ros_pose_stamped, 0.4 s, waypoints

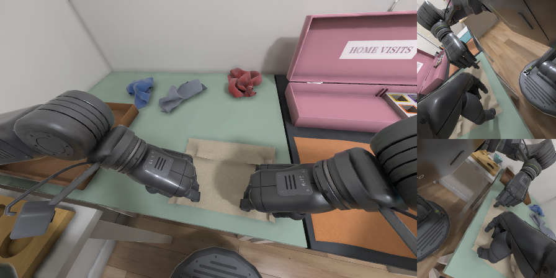R 333 -54 805, 0 0 -100, 0 100 0, 25, tips 15 19 124, 15 75 126, 6 44 74, -10 40 66, -22 39 59. L 332 116 805, 0 -1 -100, 0 100 -1, 25, tips 15 -19 124, 15 -74 125, 6 -44 74, -10 -40 66, -21 -39 59. Base. Head 12 32. Camera 260 18 1117, 59 17 -79, 19 -98 -7
right_pose: {position: {x: 0.3330, y: -0.0536, z: 0.8049}, orientation: {x: 0.000, y: -1.000, z: -0.001, w: 0.002}}
right_gripper: {position: 0.0252}
right_thumb: {thumb_x: 0.0150, thumb_y: 0.0189, thumb_z: 0.1244}
right_index: {index_x: 0.0152, index_y: 0.0748, index_z: 0.1259}
right_middle: {middle_x: 0.0064, middle_y: 0.0435, middle_z: 0.0739}
right_ring: {ring_x: -0.0099, ring_y: 0.0403, ring_z: 0.0661}
right_little: {little_x: -0.0215, little_y: 0.0394, little_z: 0.0594}
left_pose: {position: {x: 0.3320, y: 0.1155, z: 0.8047}, orientation: {x: 0.001, y: -1.000, z: 0.003, w: 0.002}}
left_gripper: {position: 0.0249}
left_thumb: {thumb_x: 0.0146, thumb_y: -0.0189, thumb_z: 0.1239}
left_index: {index_x: 0.0149, index_y: -0.0739, index_z: 0.1251}
left_middle: {middle_x: 0.0065, middle_y: -0.0436, middle_z: 0.0741}
left_ring: {ring_x: -0.0096, ring_y: -0.0399, ring_z: 0.0661}
left_little: {little_x: -0.0212, little_y: -0.0389, little_z: 0.0594}
base: {forward: 0.0000, left: 0.0000, turn_left: 0.000}
head: {pan: 0.202, tilt: 0.550}

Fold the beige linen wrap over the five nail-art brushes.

right_pose: {position: {x: 0.3336, y: -0.0536, z: 0.7948}, orientation: {x: -0.001, y: -1.000, z: -0.001, w: 0.002}}
right_thumb: {thumb_x: 0.0150, thumb_y: 0.0188, thumb_z: 0.1244}
right_index: {index_x: 0.0158, index_y: 0.0749, index_z: 0.1267}
right_middle: {middle_x: 0.0064, middle_y: 0.0436, middle_z: 0.0735}
right_ring: {ring_x: -0.0099, ring_y: 0.0404, ring_z: 0.0657}
right_little: {little_x: -0.0213, little_y: 0.0394, little_z: 0.0594}
left_pose: {position: {x: 0.3320, y: 0.1157, z: 0.7945}, orientation: {x: 0.001, y: -1.000, z: 0.003, w: 0.002}}
left_gripper: {position: 0.0251}
left_thumb: {thumb_x: 0.0148, thumb_y: -0.0190, thumb_z: 0.1239}
left_index: {index_x: 0.0148, index_y: -0.0740, index_z: 0.1250}
left_middle: {middle_x: 0.0064, middle_y: -0.0437, middle_z: 0.0738}
left_ring: {ring_x: -0.0104, ring_y: -0.0406, ring_z: 0.0655}
left_little: {little_x: -0.0209, little_y: -0.0389, little_z: 0.0600}
base: {forward: -0.0001, left: -0.0001, turn_left: 0.000}
